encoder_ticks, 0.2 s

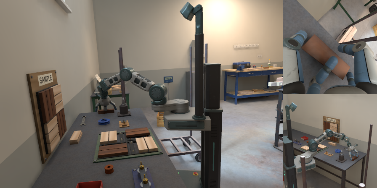R joints -28 38 52 70 36 35 124, 716 -182 34, 17 -51 -84, -95 -32 0, 155, tips 0 -87 158, 41 0 158, 0 87 158, 13 0 136. Torso joints 543. Base. Camera 98 1352 467, 18 -97 -19, -98 -17 -6
1729,2481,2642,2842,2453,2447,3464,155,0,-87,158,41,0,158,0,87,158,13,0,136,543,0,0,2048

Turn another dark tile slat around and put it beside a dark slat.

1729,2482,2642,2843,2452,2446,3465,148,0,-79,158,41,0,158,0,83,158,13,0,136,543,0,0,2048
